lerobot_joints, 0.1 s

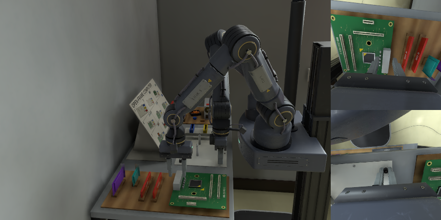R joints -46 65 17 100 -43 42 95, 259 167 19, 0 0 -100, 0 100 0, 12. L joints 21 26 -2 106 -26 43 -95, 411 371 75, -1 -1 -100, 100 -1 -1, 38. Torso joints 498. Base. Camera 257 1326 679, 18 -92 -35, -98 -17 -5
{"right_j1.pos": -46.1, "right_j2.pos": 64.9, "right_j3.pos": 17.5, "right_j4.pos": 100.4, "right_j5.pos": -42.7, "right_j6.pos": 42.0, "right_j7.pos": 94.7, "right_grip.pos": 11, "left_j1.pos": 21.2, "left_j2.pos": 26.5, "left_j3.pos": -1.9, "left_j4.pos": 106.2, "left_j5.pos": -26.3, "left_j6.pos": 42.7, "left_j7.pos": -94.7, "left_grip.pos": 35, "t1.pos": 498.3, "forward.pos": 0.0, "left.pos": 0.0, "turn_left.pos": 0.0}

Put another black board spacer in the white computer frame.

{"right_j1.pos": -46.3, "right_j2.pos": 65.6, "right_j3.pos": 17.0, "right_j4.pos": 100.4, "right_j5.pos": -43.0, "right_j6.pos": 41.2, "right_j7.pos": 95.0, "right_grip.pos": 0, "left_j1.pos": 21.2, "left_j2.pos": 26.5, "left_j3.pos": -1.9, "left_j4.pos": 106.2, "left_j5.pos": -26.3, "left_j6.pos": 42.7, "left_j7.pos": -94.7, "left_grip.pos": 35, "t1.pos": 498.3, "forward.pos": 0.0, "left.pos": 0.0, "turn_left.pos": 0.0}
